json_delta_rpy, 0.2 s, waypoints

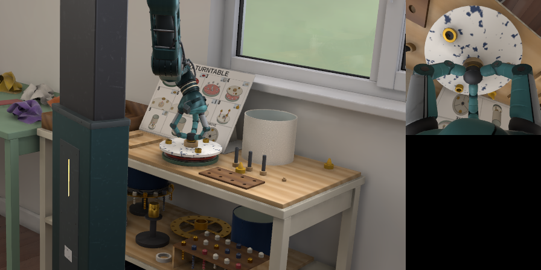R 376 253 864, 1 0 -100, -23 97 0, 31, tips 0 -24 136, 20 12 135, -21 12 136. Base. Camera -869 -1530 1449, 57 78 -25, 82 -57 6

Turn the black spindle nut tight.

{"arm": {"position": {"x": 0.8, "y": -0.6, "z": 0.7}, "rotation": {"roll": 0.2, "pitch": 0.6, "yaw": 9.4}, "grip": 0.22, "thumb": {"thumb_x": 0.0, "thumb_y": -2.0, "thumb_z": 0.0}, "index": {"index_x": 0.4, "index_y": -0.3, "index_z": -0.3}, "middle": {"middle_x": -0.7, "middle_y": 0.3, "middle_z": -0.2}}}
